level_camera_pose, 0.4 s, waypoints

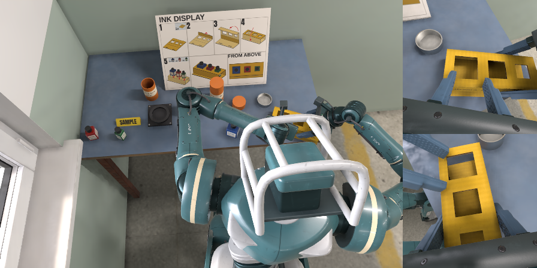R 341 1072 536, -56 81 19, 31 -1 95, 78. L 259 1034 532, 31 75 59, 88 0 -47, 48. Base. Camera 1094, -4 90 43, 100 4 0
R585768384444581519531499595078 L565759383531575559588500453048 B500500500

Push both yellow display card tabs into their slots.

R585768383444581518531500595091 L565760383530577557588500452048
